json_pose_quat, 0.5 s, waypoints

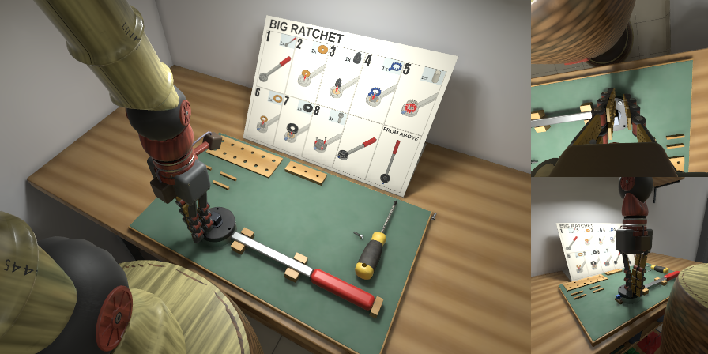R 288 93 67, -2 0 -100, 16 99 0, 15. Camera 18 -244 654, 56 35 -75, 47 -88 -6
{"arm": {"position": [0.288, 0.093, 0.067], "rotation": [0.009, -0.081, -0.997, 0.001], "gripper": 0.015}}

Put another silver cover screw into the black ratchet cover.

{"arm": {"position": [0.305, 0.062, 0.094], "rotation": [0.005, -0.327, -0.945, 0.003], "gripper": 0.020}}
